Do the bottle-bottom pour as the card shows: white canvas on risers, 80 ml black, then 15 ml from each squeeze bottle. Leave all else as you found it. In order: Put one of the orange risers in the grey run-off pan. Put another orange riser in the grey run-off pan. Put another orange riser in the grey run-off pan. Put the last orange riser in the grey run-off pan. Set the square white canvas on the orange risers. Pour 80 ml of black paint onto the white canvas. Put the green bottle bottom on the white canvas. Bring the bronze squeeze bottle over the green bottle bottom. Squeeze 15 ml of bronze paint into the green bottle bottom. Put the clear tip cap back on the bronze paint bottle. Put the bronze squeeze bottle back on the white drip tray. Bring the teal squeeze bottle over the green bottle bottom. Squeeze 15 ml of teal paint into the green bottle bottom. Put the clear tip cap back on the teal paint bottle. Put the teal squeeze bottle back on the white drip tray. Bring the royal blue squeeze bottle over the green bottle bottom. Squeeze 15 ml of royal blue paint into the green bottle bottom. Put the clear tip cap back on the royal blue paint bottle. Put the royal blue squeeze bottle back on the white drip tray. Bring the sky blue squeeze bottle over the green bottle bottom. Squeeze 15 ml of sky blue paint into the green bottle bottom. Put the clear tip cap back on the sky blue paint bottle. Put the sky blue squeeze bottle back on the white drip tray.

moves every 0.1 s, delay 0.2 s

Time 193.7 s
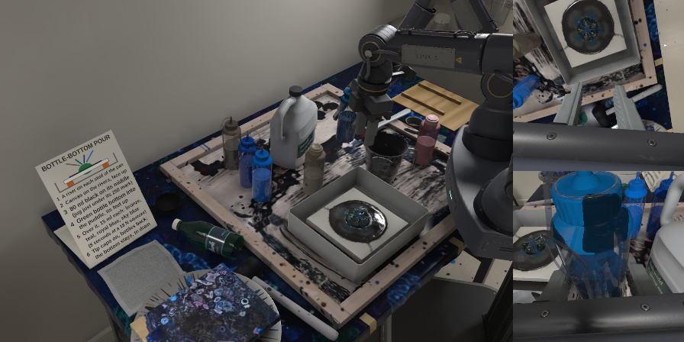C540 R565722576439540432426500567056e634627611 L562679489500600500528500404036e622604442

R504498555500503500500
R504498555500503500500
R505499555500503500500
R505498552500502501500
R504498555501503501500
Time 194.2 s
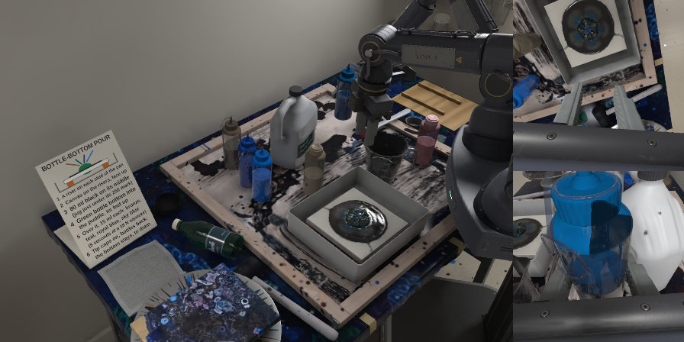C540 R567722603436541435429501570056e638632617 L562679489500600499528500404036e622604442

R504498555500503500500
R505498554500503500500
R504498553500503501500
R504504549
R503514543500502500500
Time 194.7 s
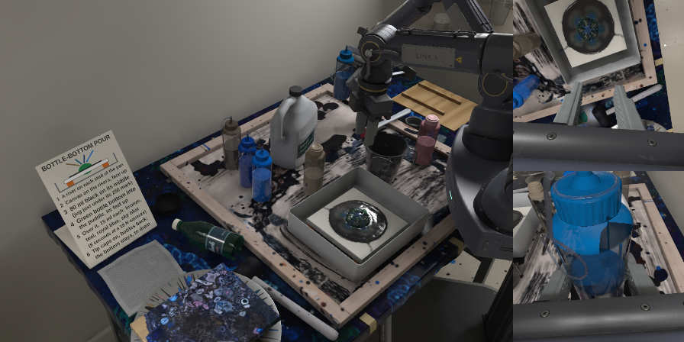C540 R570721633433541438432500574056e639642625 L562679490500600499528500404036e622604442

R502525529
R501532512501502501500
R500536502
R500537499
R500536499e492531504
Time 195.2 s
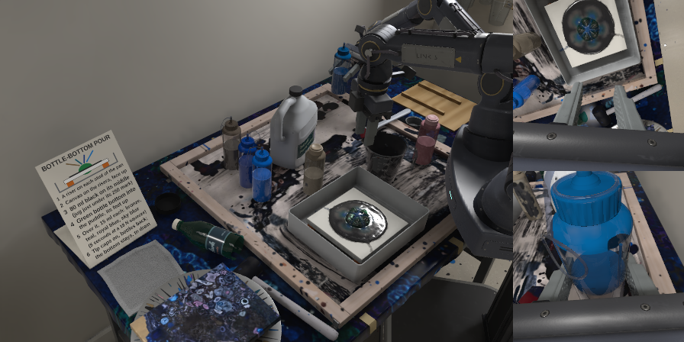C540 R571736650431540440434500575056e637660632 L562679490500600499528500404036e622604441

R501530499500500500500
R501522499
R501514499
R501505499
hold
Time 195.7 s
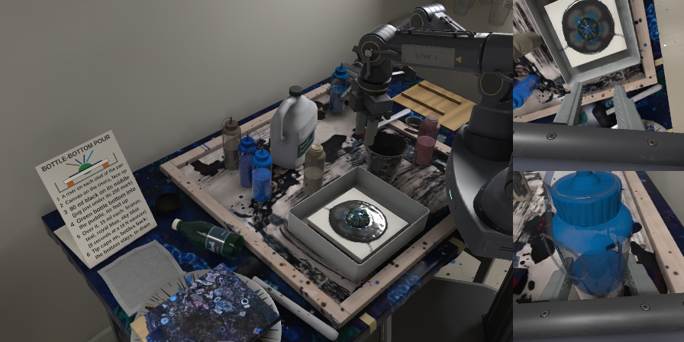C540 R571751650431540440434500575056e635673634 L562679490500600499528500404036e622604441

R501500499
hold
hold
hold
hold
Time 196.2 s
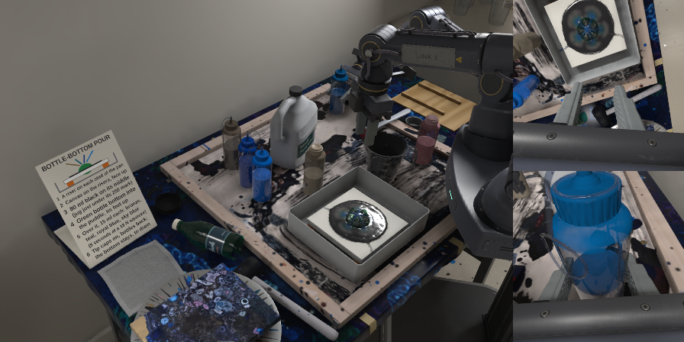C540 R571751650431540440434500575056e635673634 L562679489500600499528500404036e622604442

L499499498
L499499497
hold
hold
hold
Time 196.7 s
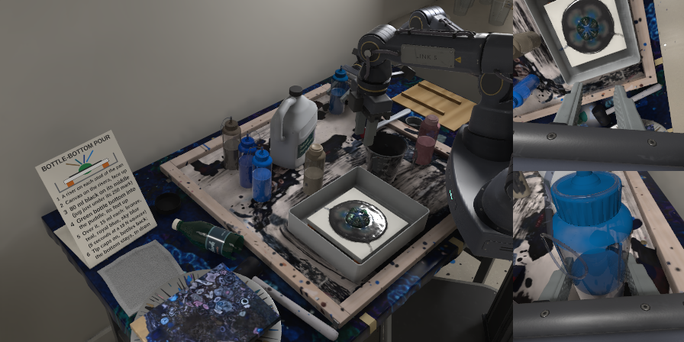C540 R571751650431540440434500575056e635673634 L561679489500600499528500404036e622604442

R501500499500500500522
hold
hold
hold
hold
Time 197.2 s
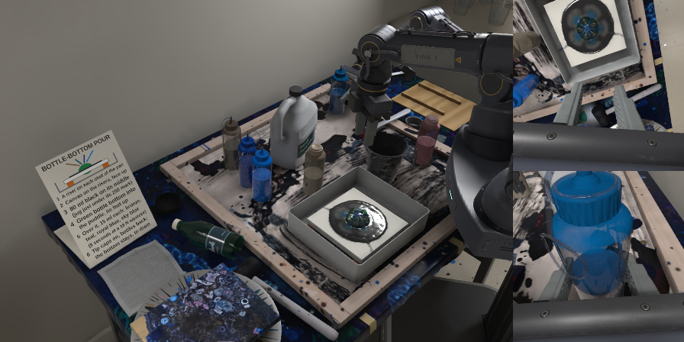C540 R571752650431540440434500575069e635673634 L561679489500600499528500404036e622604441

hold
R505496502
R513491510
R520486516
R524482519
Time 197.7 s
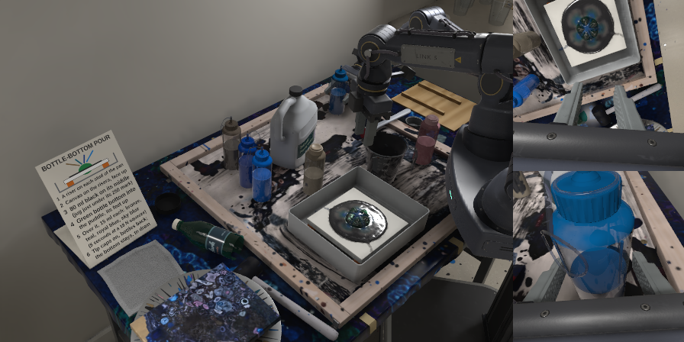C540 R573750652431540440434500575078e637673634 L561679489500600499528500404036e622604441

R526478521
R527473522
R521477517
R511488507
hold
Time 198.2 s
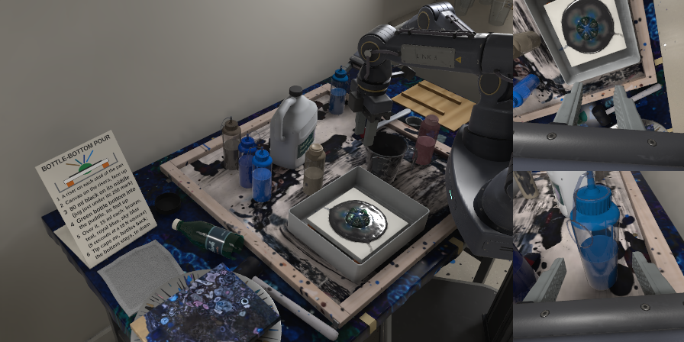C540 R586739663431540440434500575078e644670637 L561679489500600499528500404036e622604441

hold
hold
hold
hold
R500499498
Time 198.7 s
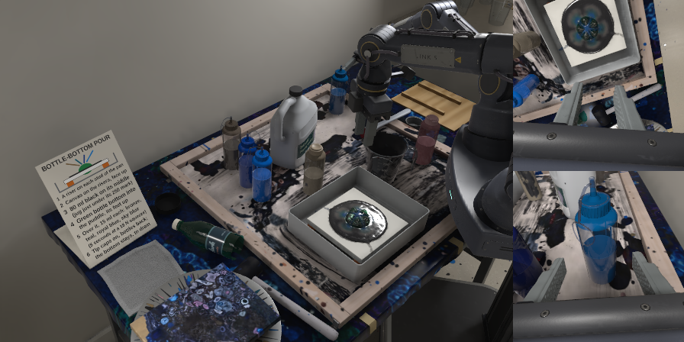C540 R586738663431540440434500575078e645669637 L561679489500600499528500404036e622604441

hold
hold
hold
R501477498500500500503 L483508498501506503503
R500455496500500500504 L465516497502513506506
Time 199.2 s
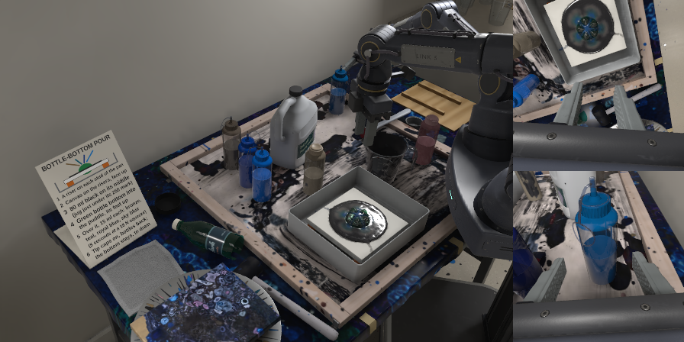C540 R586739663431540440434500575078e644669637 L561679489500600499528500404036e622604441

R498447488500498500500 L456520495502516507500
R498454478498495501500 L458519496501516507504
R497463466497493502500 L458519496501516508500
R495475456496491502500 L458519497502516508503e475515499
R493485449495490502500 L458518497502516508500
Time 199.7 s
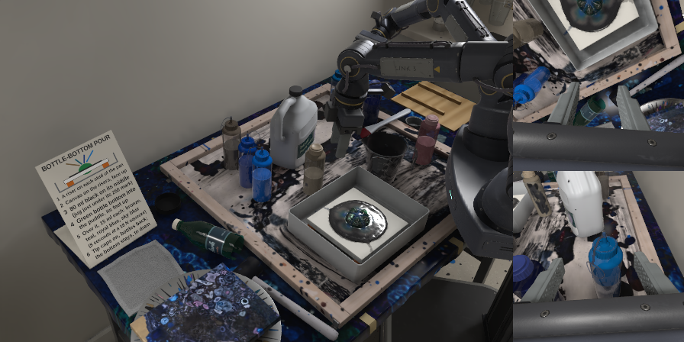C540 R585716654434538435430501572082e645649631 L540689488488599504501504400044e610609444

R493492446495489502500e489484487 L457519497502516508503
R494496447495490503500 L459518497502516508500
R494497447495490503500 L459518497502516508503
R494497446495489502500 L458518497502516508500
R494496447495489502500 L459518497501515508500
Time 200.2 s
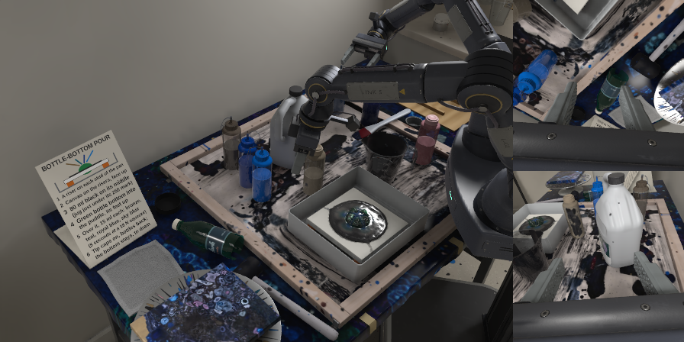C540 R581712629444530422419503559082e641640624 L519699487478597512473505404053e596619444

R494496447495489502500 L459519498501516508500
R494497448495489502500 L460518498502516508505
R494497447495489503500 L459518497502516508500
R494496447495490503500 L462517498502514508500
R494496447495490502500 L477511499501509505500
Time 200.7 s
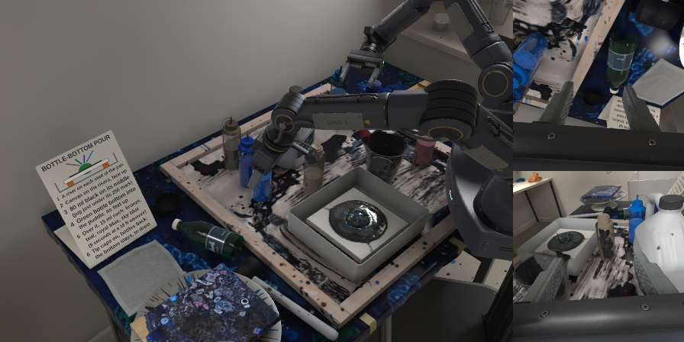C540 R577710598462519409408504539082e635637620 L494710486470592523443502418058e582635442

R494496449495490502500 L494502499
R494497449495489503500
R494497448495489503500
R494497447495489502500
R494496449495490502500
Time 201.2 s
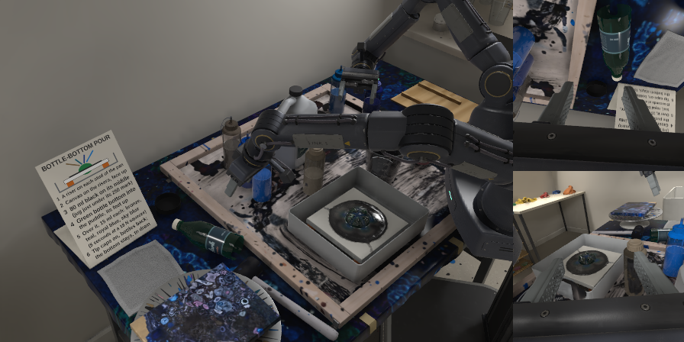C540 R573709569480508402402503520082e626639615 L488713486468591526436500423058e578641442

R495496450495490502500e476508484 L501499500
R495497453496491502500
R497498470498494502500
R500499491499498501500
hold
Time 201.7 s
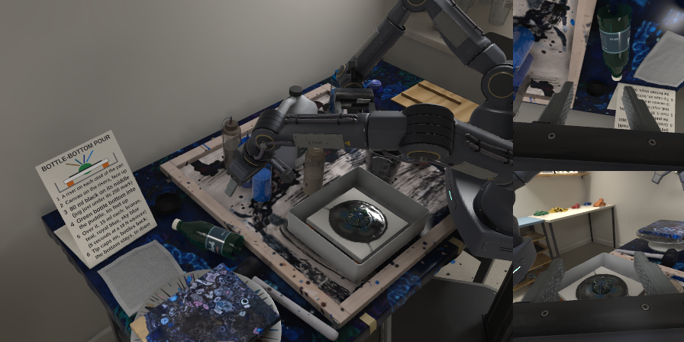C540 R570707546497500400400500503082e616642608 L488713486468591526437500423058e578641442

R501499501
hold
hold
R501500501
L501499501
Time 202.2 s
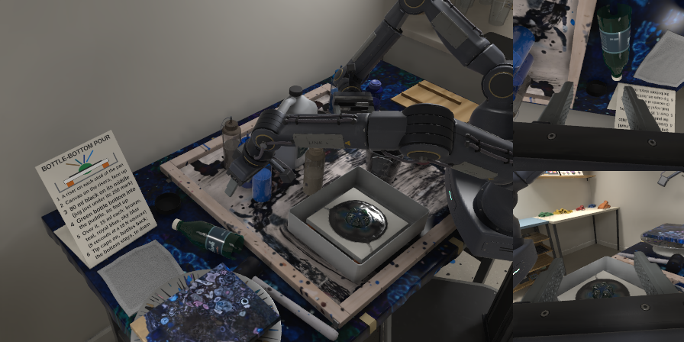C540 R570707545497500400400500503082e615643608 L488713486468591526437500423058e578641442

hold
hold
L502499499
hold
B500502498
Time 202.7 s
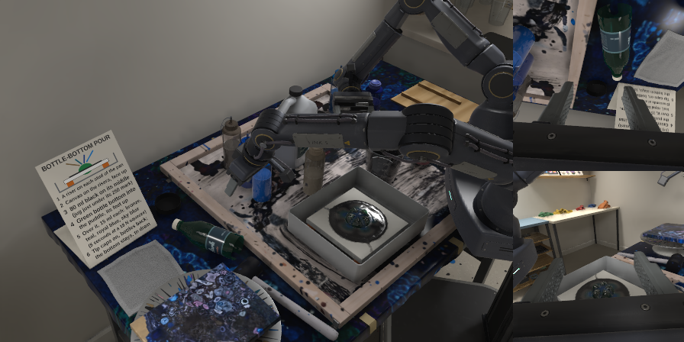C540 R570708545497500400400500503082e615643608 L488713486468591526437500423058e578641443

L501499500 B499507492
B498515484
B497523475
B497530466
B497537457
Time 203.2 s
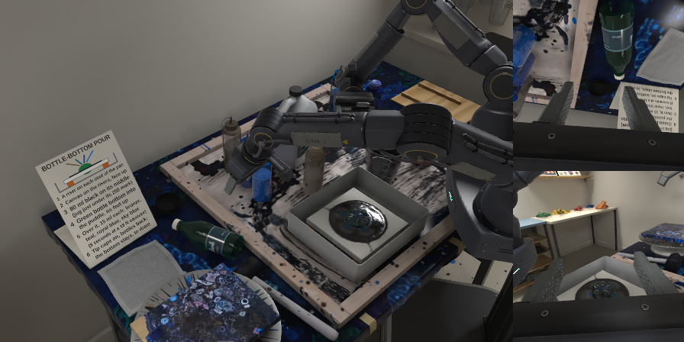C540 R571708545494500400400500506082e620643605 L487713489469591527434500425058e575641441

B496544450
B496550444
B496555439
B496560433
B496565427
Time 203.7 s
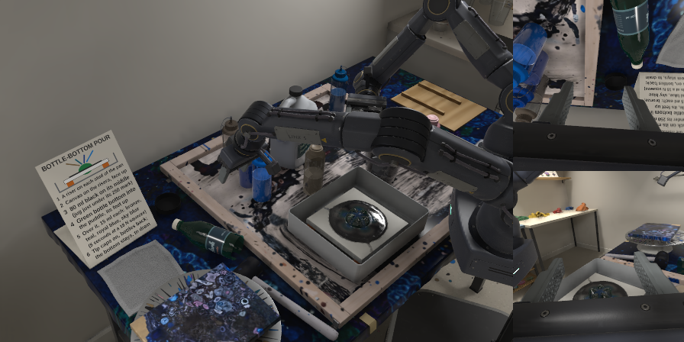C540 R576707540474500404404500526082e636643589 L483713501475591533420500440058e560641437

B496568423
B495570421
B495571420
B496572419
B496572419
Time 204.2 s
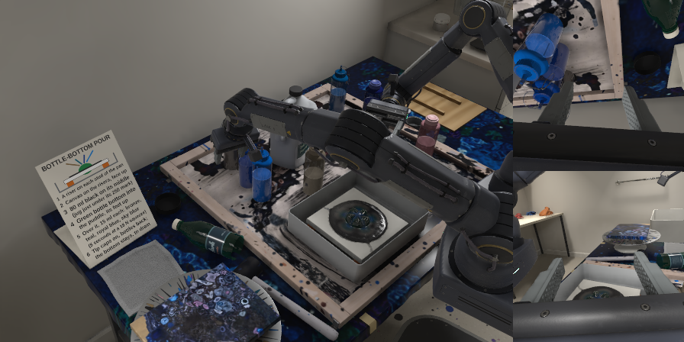C540 R582708531450500413413500550082e653643561 L482713518484591539407500462058e538641437

B496570421
B496567424
B496565426
B496561431
B496557437
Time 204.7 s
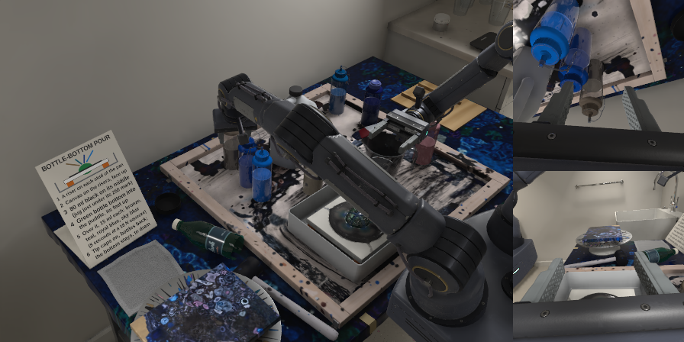C540 R585708521427500432432500573082e662643528 L486713538496591542400500491058e516641444

B496552441
B496545449
B496538457
B497532464
B498524472
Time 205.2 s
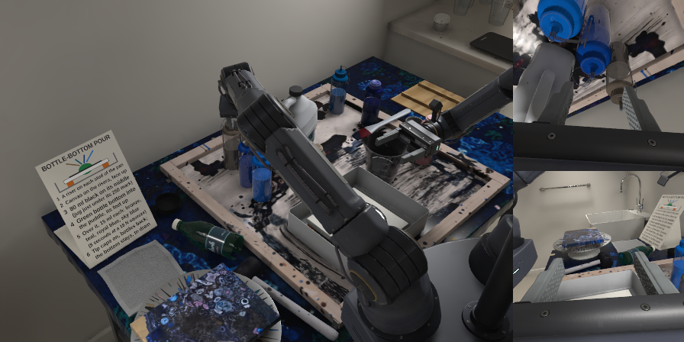C540 R585708512413500450450500587082e663643504 L492713551506591541401500514058e502641452

B498517480
B499509490
hold
hold
hold
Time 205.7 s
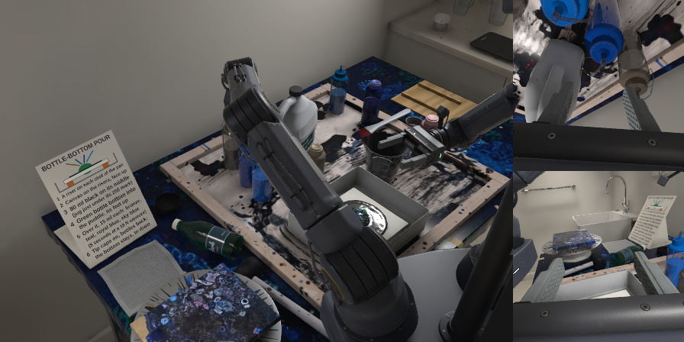C540 R585707509410500457457500590082e662643497 L495713555509591541402500521058e498641455

hold
hold
hold
hold
R498514498 L495498494
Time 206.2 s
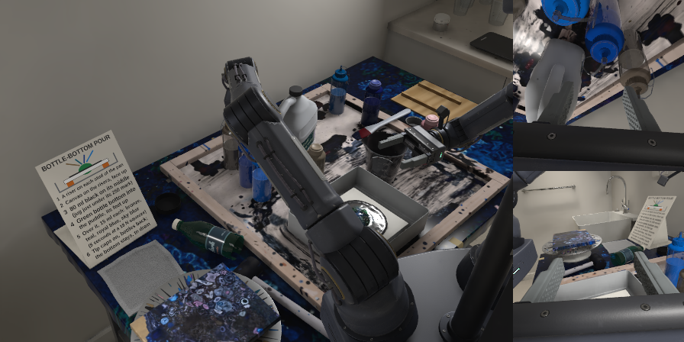C540 R585708509410500457457500590082e662643497 L495713555509591541402500521058e498641455

R497528496500499500500 L491498490500499500500
R496533496 L493499492
R496531496
R498519497 L501499499
R499507498
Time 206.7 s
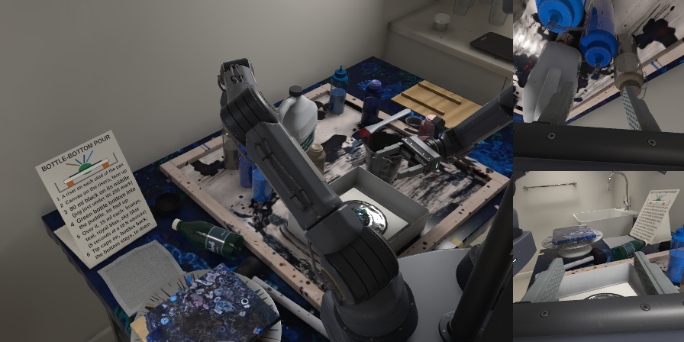C540 R584721508410500456456500590082e660653502 L493713553509591541402500520058e496639453

hold
R500499499
L500502499
L501515497
L501529496
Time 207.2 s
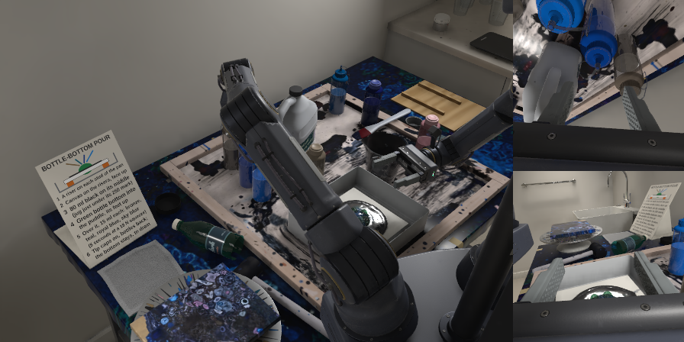C540 R583722508410500456456500590082e660654503 L493712553509591541402500520058e496640453

L501531497
L501524498501500500500
L501521498
L501518499
L500510499
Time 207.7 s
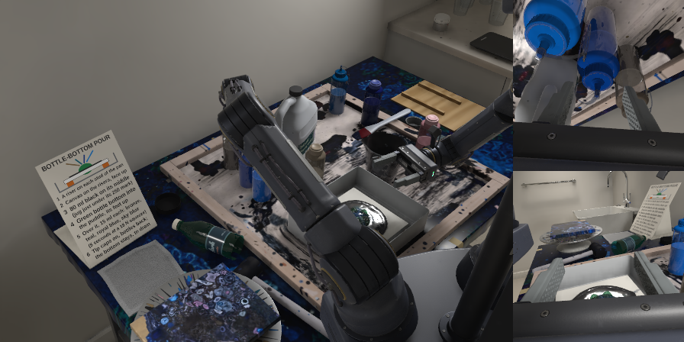C540 R583722508410500456456500590082e660654503 L493726552509591541402500520058e494644454

L500503499
hold
L501499499500500500494
hold
hold
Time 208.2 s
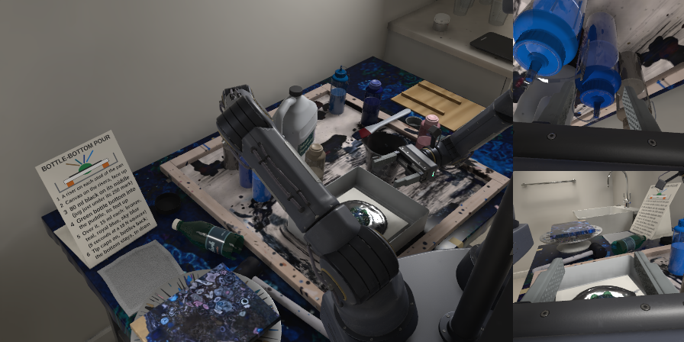C540 R583722508410500456456500590082e660654503 L493730552509591541402500520058e494646455

hold
L500499499500500500494
hold
L500499499500500500494
hold
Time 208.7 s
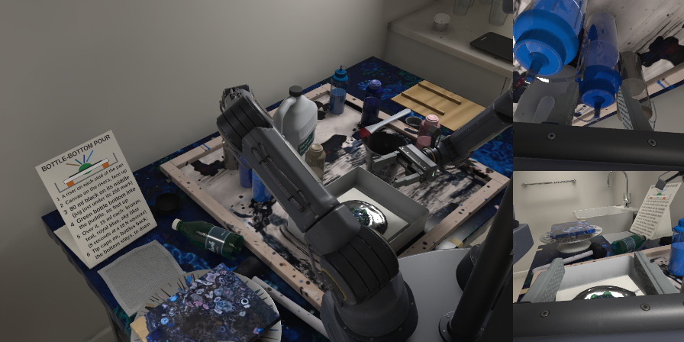C540 R583722508410500456456500590082e660654503 L493730552509591541402500520046e494646455

L500499499500500500494
hold
L500497498500500500494
L500489498
L500477499
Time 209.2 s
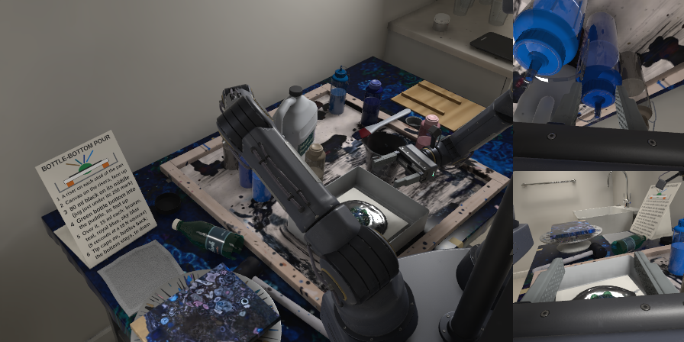C540 R583722508410500456456500590082e660654503 L493730552509591541402500520039e494646455

L501465500
L501456499
L501454499
L501455499
L500454499
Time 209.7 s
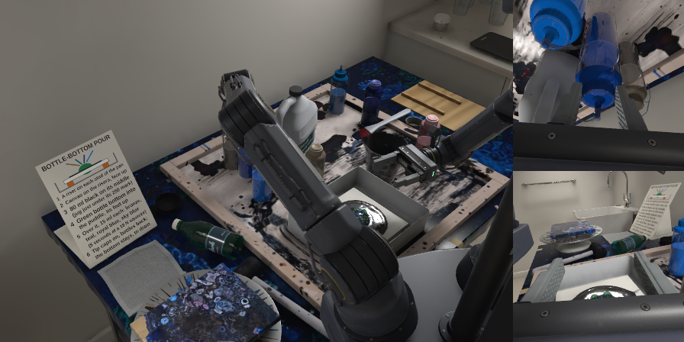C540 R583722508410500456456500590082e660654503 L493712552509591541402500520039e496638452

L501455499
L500455499
L500456499
L500455499
L501458499
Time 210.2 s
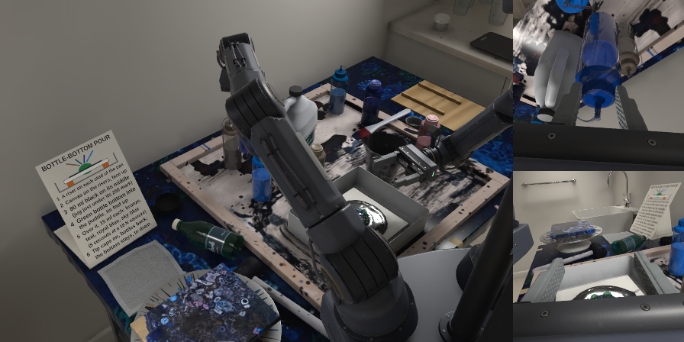C540 R583722508410500456456500590082e660654503 L493688552509591541402500520039e500632450

L501474499
hold
hold
hold
hold
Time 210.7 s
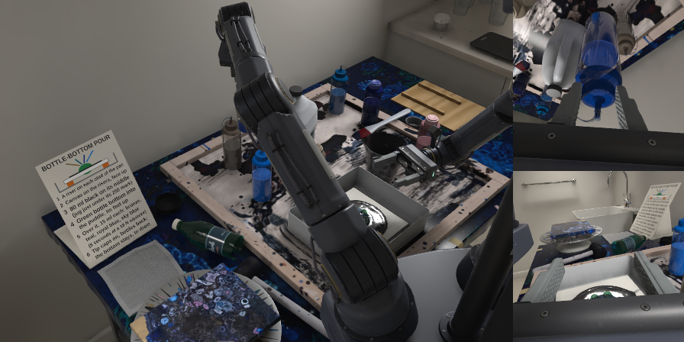C540 R583722508410500456456500590082e660654503 L493677552509591541402500521039e503631451

hold
L519498486501506500500
L539498474501512500500e495480474
L548497468500515500500
L547498469500515500500
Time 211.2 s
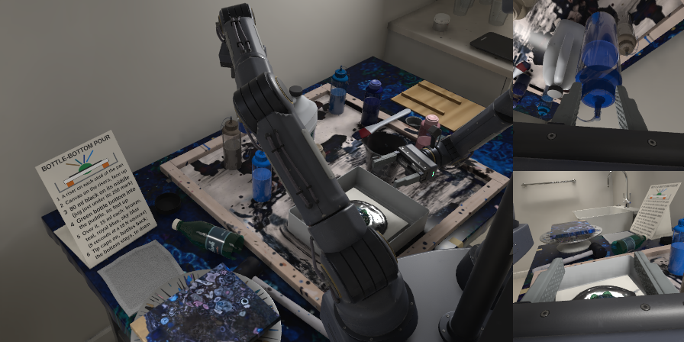C540 R583722508410500456456500590082e660654502 L501678547512590541404500529039e502626444

L545499470500515499500
L546499469500515499500
L546498469500515500500
L547497469499515500500
L546498469499515500500
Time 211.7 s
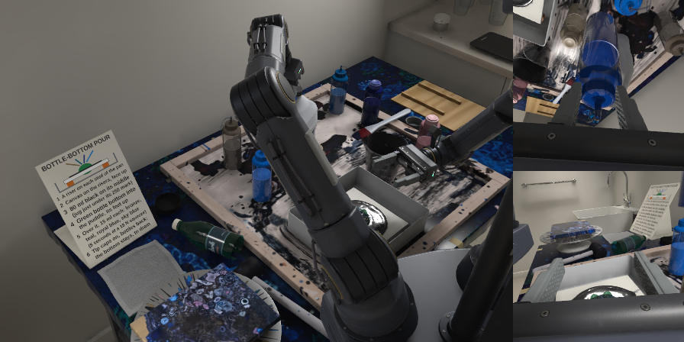C540 R583722508410500456456500590082e660654502 L526677531523590536416500554039e503617431

L546499469500515500500
L546498469500515499500
L545498469500515499500
L546498469500515500500
L545500469500515500500
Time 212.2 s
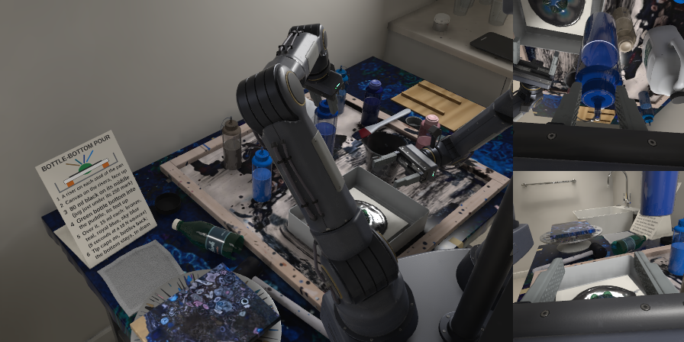C540 R584722508410500456456500590082e660654502 L551677514532591528434500575039e506612425

L541508472500514500500
L533517477500511500500
L519527486500507499500
R498499498 L508534493
R487499493 L501537497
